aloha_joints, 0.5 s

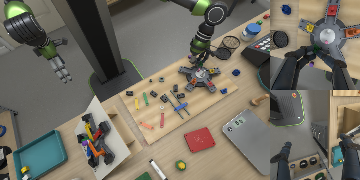R joints 0 -43 129 0 -109 0, 191 -221 164, 29 0 -96, 96 0 29, 126, tips 0 -75 146, 12 74 147, -12 74 147. L joints 27 -2 85 28 -87 59, 440 367 74, 16 23 -96, 5 -97 -22, 1, tips 0 11 145, 12 -11 147, -12 -3 144. Torso joints 769. Base. Camera 685 -86 697, -40 15 -90, 50 86 -8
[0.470, -0.035, 1.481, 0.491, -1.526, 1.033, 0.01, 0.000, 0.011, 0.145, 0.012, -0.011, 0.147, -0.012, -0.003, 0.144, 0.005, -0.745, 2.246, 0.000, -1.900, -0.004, 1.00, 0.000, -0.075, 0.146, 0.012, 0.074, 0.147, -0.012, 0.074, 0.147, 0.769, 0.000, 0.000, 0.000]

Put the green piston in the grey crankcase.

[0.485, -0.072, 1.489, 0.519, -1.444, 0.982, 0.00, 0.000, 0.008, 0.144, 0.012, -0.002, 0.143, -0.012, -0.003, 0.145, 0.005, -0.745, 2.246, 0.000, -1.901, -0.004, 1.00, 0.000, -0.075, 0.146, 0.012, 0.074, 0.147, -0.012, 0.074, 0.147, 0.769, 0.000, 0.000, 0.000]
